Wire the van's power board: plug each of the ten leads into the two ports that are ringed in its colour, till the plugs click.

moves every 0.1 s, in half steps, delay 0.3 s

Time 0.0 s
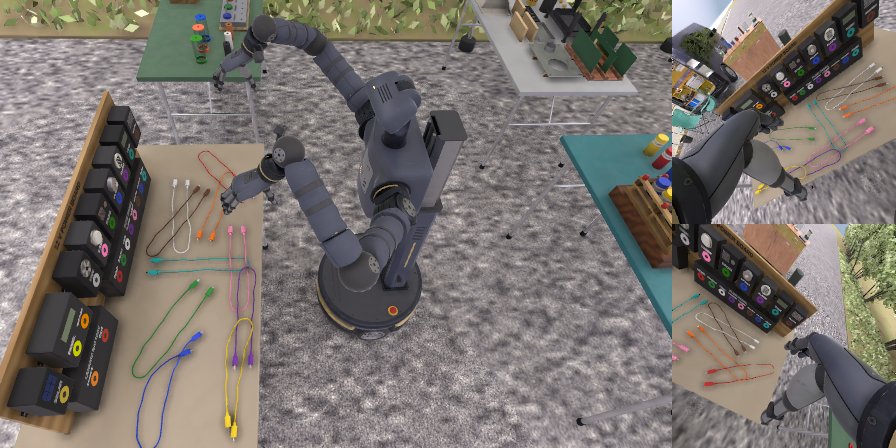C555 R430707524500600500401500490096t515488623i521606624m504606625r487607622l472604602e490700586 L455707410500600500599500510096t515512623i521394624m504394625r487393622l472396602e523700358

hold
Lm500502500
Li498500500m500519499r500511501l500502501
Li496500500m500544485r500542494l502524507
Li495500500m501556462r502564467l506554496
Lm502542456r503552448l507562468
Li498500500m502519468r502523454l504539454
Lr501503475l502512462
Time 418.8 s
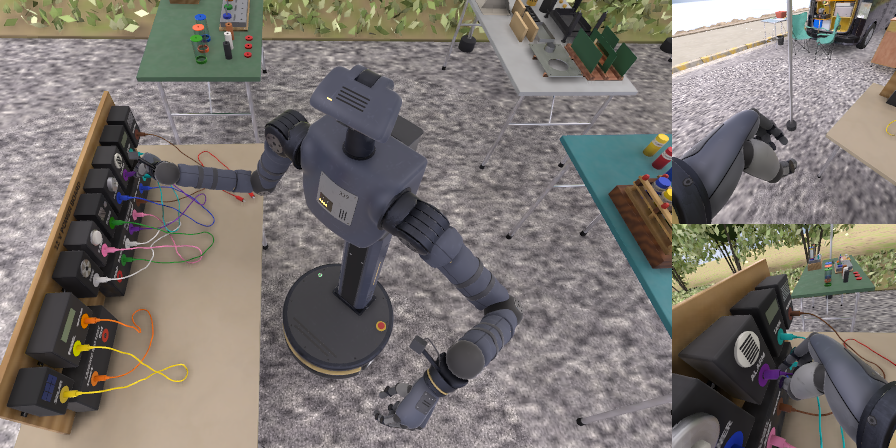C555 R341765480425566496494499600000t510541623i515561626m506544570r490541562l479540556e448768477 L538733294450585518535501594014t515474625i515433625m507457574r490460566l479461560e620737351

L488500499
hold
hold
R486508497
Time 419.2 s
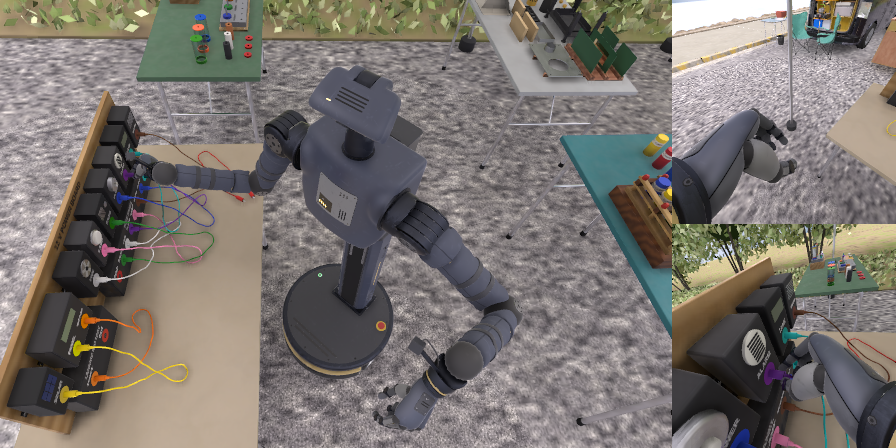C555 R339765479425566495492499600000t504541622i515561626m506544570r490541562l479540556e447767477 L537733293450585518535500594014t515474625i515433625m507457574r490460566l479461560e620737351

R502510500t509502501i501490498
R512510503t502501500i501497499e524504512
R516508502t497501499i500502500e522504513
R516506502t496500499i500503500
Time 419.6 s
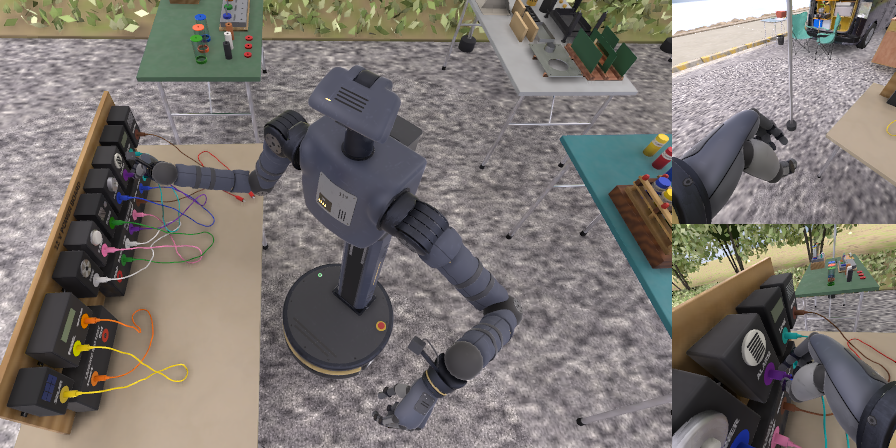C555 R339765479424565494492500600000t505540622i515561626m506544570r490541562l479540556e448767477 L537733293450585518535500594014t515474625i515433625m507457574r490460566l479461560e620737351

R514504503t496498499i499504500
Rt498496499i499504499
Rt505491501i499506499m500500502r500500502l500500502
Rt508492502i500504499
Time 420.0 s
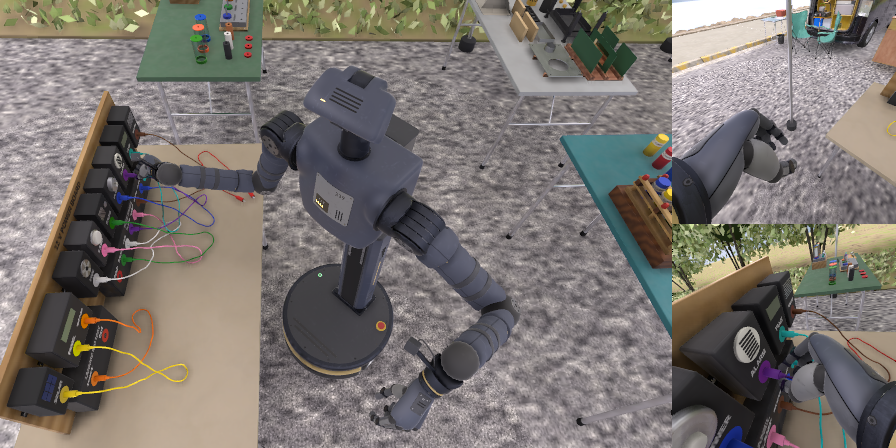C555 R342767479424565493491499600000t505539622i516562627m506544570r490541562l479540556e452768479 L535733293451585519535500594014t515474625i515433625m507457574r490460566l479461560e620737351

R500500500t509493503i500502500m500500502r500500502l500499502
R508494500t506496502m500500502r500500502
R518484502500498500500t504498501i500499500l500500501
R539470507500490500500m500500502l500500501
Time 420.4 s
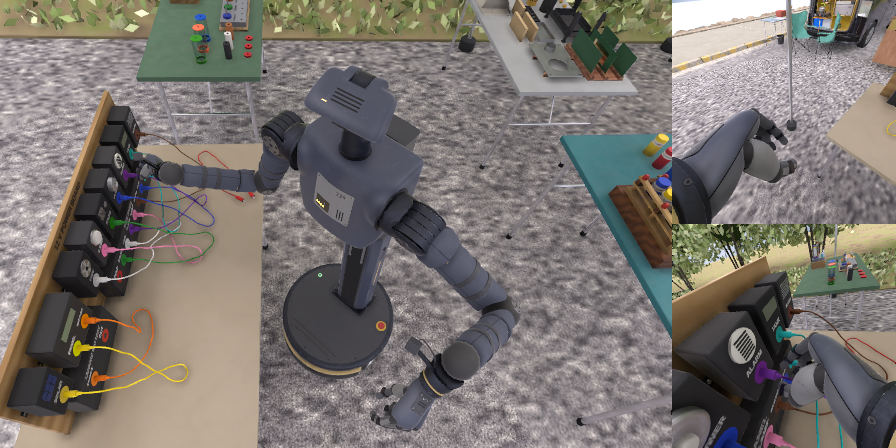C555 R342767480424565493491500600009t508531623i515567626m507544571r490541563l479540557e452768480 L536733293451585519535500594014t515474625i515433625m507457574r490460566l479461560e620737351

R556462513500480500500r500499501
R567462520499466498500e572486570
R568468524499454496500e584472590
R564478525501448494500e590458597
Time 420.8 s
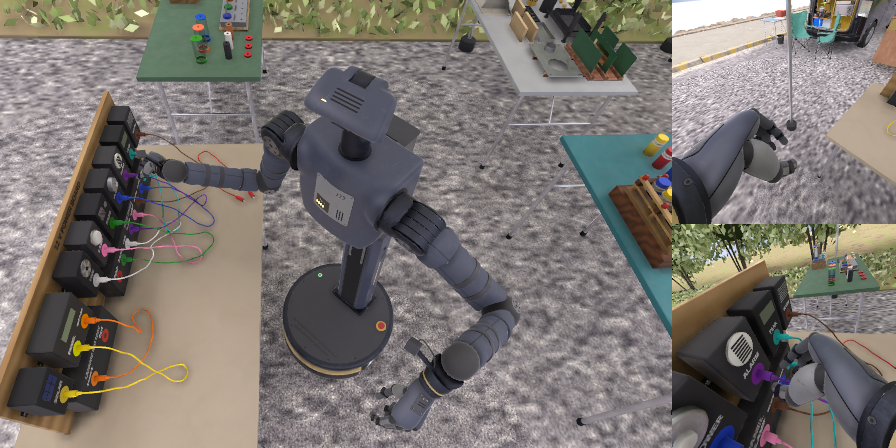C555 R347764481424565491488500599013t514527625i515567626m507544573r490541565l478539559e455769482 L535733293451585519535500594014t515474625i515433625m507457574r490460566l479461560e620737351

R558486526503448495500e588444597
R554494525504448491500 L500500500
R550498524505448489500
R547504526507448487500e560414578
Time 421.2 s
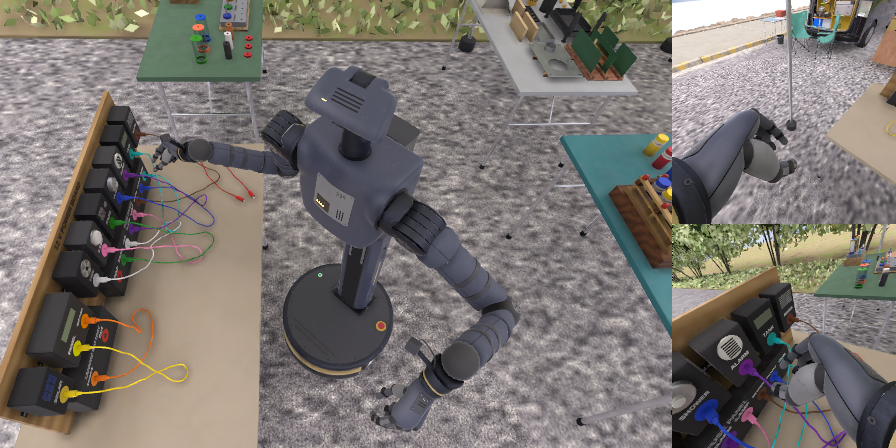C555 R361757485432567469459500591013t514527625i515567626m507544574r490540566l478539559e472763499 L536733293450585519535500594014t515474625i515433625m507457574r490460566l479461560e620737351

R545508527510450486500e546428556
R545512527514450485500e533448533
R543516527516452485500e523468518
R542520524518452486500e515484508 L498500500
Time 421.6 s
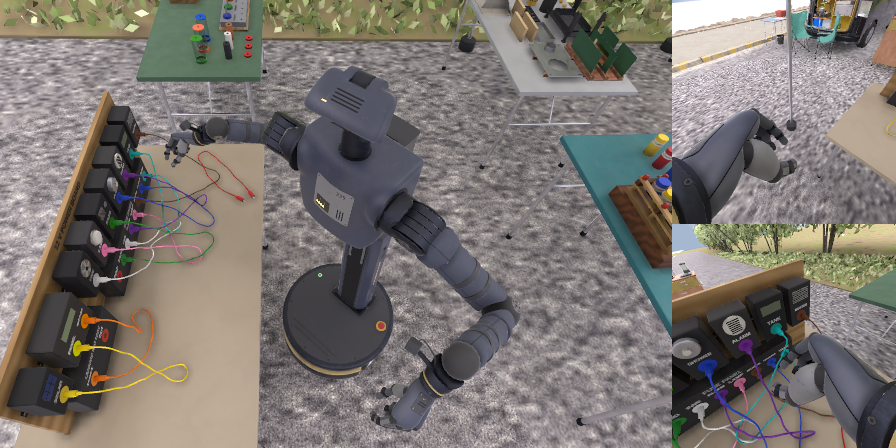C555 R373757489453573450428501569013t514527625i515567626m507544574r490540566l478539559e487747518 L536733293450585519535500594014t515474625i515433625m507457574r490460566l479461560e620737351

R542522524517450488500e506498499
R543524525516448492500e504508493
R543528525515448495500e501518486
R544534523511448496500e499520485
